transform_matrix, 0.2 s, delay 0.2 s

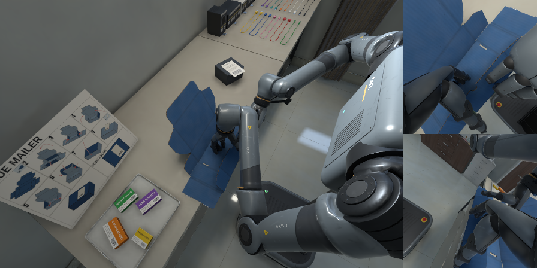R 346 -88 844, 0 2 -100, 4 100 2, 96, tips 17 -13 122, 29 106 124, 6 107 124, -18 111 119. L 391 37 851, -57 11 -81, -80 13 58, 96, tips 17 13 122, 29 -105 124, 6 -106 124, -18 -107 121. Base. Camera 269 418 1565, 31 -45 -84, -85 -52 -4
right matrix: -0.999 0.039 -0.002 0.346 0.039 0.999 0.019 -0.088 0.003 0.019 -1.000 0.844; gripper: 0.096; thumb: 0.017 -0.013 0.122; index: 0.029 0.106 0.124; middle: 0.006 0.107 0.124; ring: -0.018 0.111 0.119
left matrix: -0.170 -0.803 -0.571 0.391 -0.985 0.132 0.108 0.037 -0.012 0.581 -0.814 0.851; gripper: 0.096; thumb: 0.017 0.013 0.122; index: 0.029 -0.105 0.124; middle: 0.006 -0.106 0.124; ring: -0.018 -0.107 0.121
base: 0.000 0.000 0.000

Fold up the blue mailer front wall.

right matrix: -0.999 0.031 0.018 0.320 0.033 0.989 0.141 -0.096 -0.013 0.142 -0.990 0.848; index: 0.029 0.106 0.123; middle: 0.006 0.108 0.125; ring: -0.018 0.107 0.121
left matrix: -0.173 -0.773 -0.610 0.388 -0.985 0.134 0.110 0.038 -0.003 0.620 -0.785 0.838; index: 0.029 -0.107 0.124; middle: 0.006 -0.132 0.117
